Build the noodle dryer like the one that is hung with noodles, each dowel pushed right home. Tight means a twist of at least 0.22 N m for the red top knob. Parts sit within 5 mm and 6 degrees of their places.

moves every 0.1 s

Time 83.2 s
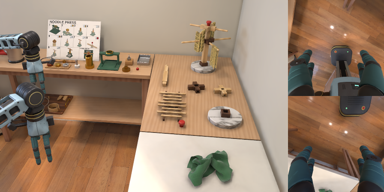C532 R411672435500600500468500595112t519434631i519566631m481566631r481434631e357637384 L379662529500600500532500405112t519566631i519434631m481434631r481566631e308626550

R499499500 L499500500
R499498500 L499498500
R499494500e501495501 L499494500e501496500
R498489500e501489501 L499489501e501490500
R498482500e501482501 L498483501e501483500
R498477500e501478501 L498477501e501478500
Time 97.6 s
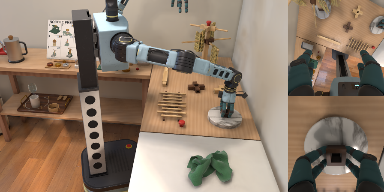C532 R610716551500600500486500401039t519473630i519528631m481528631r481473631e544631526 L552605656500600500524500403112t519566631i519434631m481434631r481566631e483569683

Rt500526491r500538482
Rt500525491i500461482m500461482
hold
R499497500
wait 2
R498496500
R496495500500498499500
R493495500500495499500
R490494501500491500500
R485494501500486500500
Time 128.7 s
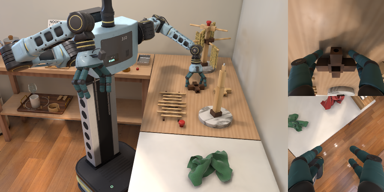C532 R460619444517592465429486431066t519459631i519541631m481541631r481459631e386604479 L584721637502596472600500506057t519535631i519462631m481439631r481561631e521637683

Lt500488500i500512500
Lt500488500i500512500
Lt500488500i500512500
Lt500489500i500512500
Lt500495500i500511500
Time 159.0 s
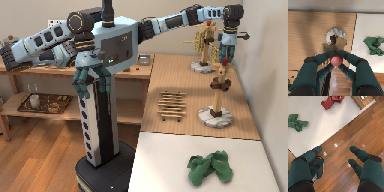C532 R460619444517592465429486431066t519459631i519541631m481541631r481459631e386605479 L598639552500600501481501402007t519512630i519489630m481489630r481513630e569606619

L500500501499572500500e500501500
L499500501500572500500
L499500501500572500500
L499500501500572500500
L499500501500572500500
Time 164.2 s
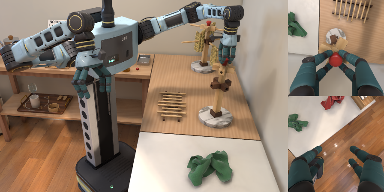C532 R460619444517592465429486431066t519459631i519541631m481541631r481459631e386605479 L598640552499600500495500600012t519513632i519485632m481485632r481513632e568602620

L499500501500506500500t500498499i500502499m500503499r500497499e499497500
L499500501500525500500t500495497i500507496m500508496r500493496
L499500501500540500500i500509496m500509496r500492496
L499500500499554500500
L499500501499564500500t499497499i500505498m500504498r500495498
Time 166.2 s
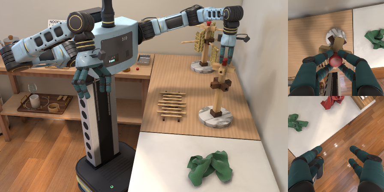C532 R460619444517592465429486431066t519459631i519541631m481541631r481459631e386605479 L598640552500600500463500407009t519511630i519486631m481487630r481512631e569606620

L500499501500574500500
L499500501500573500500e500500500
L499499501500573500500
L499499501500573500500
L499500501500573500500
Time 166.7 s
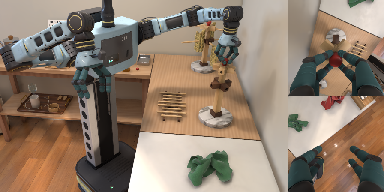C532 R460619444517592465429486431066t519459631i519541631m481541631r481459631e385605479 L598640552500600500401500485009t519511630i519486631m481487630r481512631e569607620

L499500501500573500500
L499500501500572500500
L500499501500566500500
L500499501500558500500
L500499501500546500500
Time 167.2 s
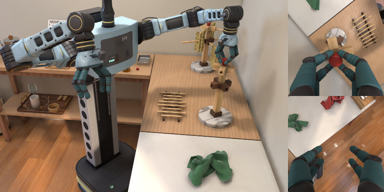C532 R460619444517592465429486431066t519459631i519541631m481541631r481459631e385605479 L598640552500600500430500571009t519511630i519486631m481487630r481512631e570609620

L499500501500534500500
L499500501500520500500
hold
hold
hold
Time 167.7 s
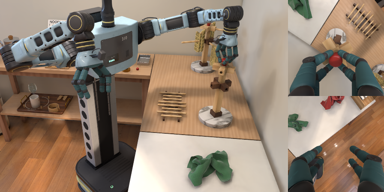C532 R460619444517592465429486431066t519459631i519541631m481541631r481459631e385605479 L598640552500600500448500586009t519511630i519486631m481487630r481512631e570609619

hold
Lt500497499i500505498m500505498r500494497
L499499501500498500500t500499500i500502500m500502500r500498500
L499499501500492500500t500501500i500499500m500499500r500501500
L499499501500484500500t500503500i500497500m500497500r500503500e499496499
L499500501500472500500t500505500i500495500m500495500r500505500
L499500501500460500500t499509500i500492500m500492500r500509500
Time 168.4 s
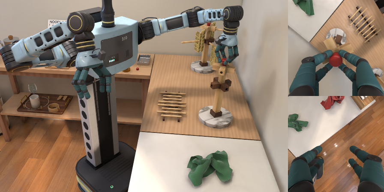C532 R460619444517592465429486431066t519459631i519541631m481541631r481459631e386605479 L598640552500600500436500577015t519514631i519483631m481484631r481514631e570609620

L499500501500447500500t499508500i500492500m500493500r500509500
L500499501500437500500t499505500i500497500m500497500r500505500
L500499501500431500500t500501500
L500499501500428500500i500502500e499497499
L499500501500427500500r500499500
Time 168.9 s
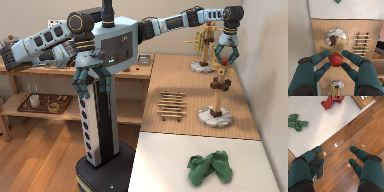C532 R460619444517592465429486431066t519459631i519541631m481541631r481459631e386605479 L598640552500600500400500501027t518521631i519478631m481479631r481522631e569608619

L499500501500427499500
L499500501500427499500
L499500501500427499500e499496500
L499499501499427500500
L499499501499427500500
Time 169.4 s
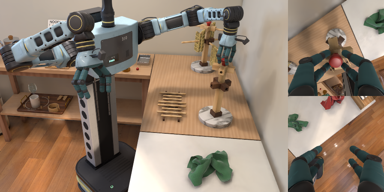C532 R460619444517592465429486431066t519459631i519541631m481541631r481459631e385605479 L598640552500600500449500414026t519521631i519479631m481479631r481521631e569607620

L499499502500427500500
L499500502500427500500
L499500501500427500500e498495499
L499500501500427500500
L500499501500427500500
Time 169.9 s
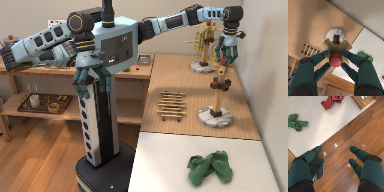C532 R460619444517592465429486431066t519459631i519541631m481541631r481459631e386605479 L598640552500600500548500412026t519521631i519479631m481479631r481521631e569605620

L499499501500427500500
L500499501500427500500
L499499501500427500500
L499499501500427500500
L499500501500427500500e499494498
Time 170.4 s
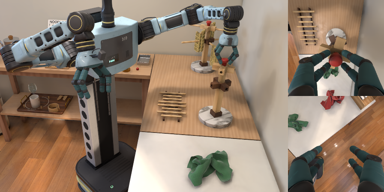C532 R460619444517592465429486431066t519459631i519541631m481541631r481459631e386605479 L598640552500600500600500497026t519521631i519479631m481479631r481521631e568605620

L499500501500427500500
L499500501500427500500
L499499501500427500500
L500499501500428500500t500496500i500504500m500504500r500495500
L500500501500434500500
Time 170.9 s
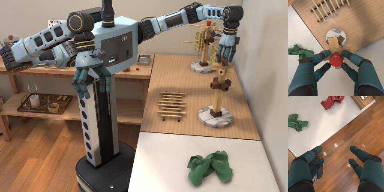C532 R460619444517592465429486431066t519459631i519541631m481541631r481459631e385605479 L598640552500600500553500585025t519520631i519480631m481479631r481520631e568603620

L500500501500442500500i500504500m500504500r500495500
L499499501500455500500t500496500i500504500m500504500r500495500e498495499
L499499501500468500500t500496500i500504500m500504500r500495500
L499499501500487500500i500504500m500504500r500495500
L499500501500506500500t500496500i500499500m500504500r500501500
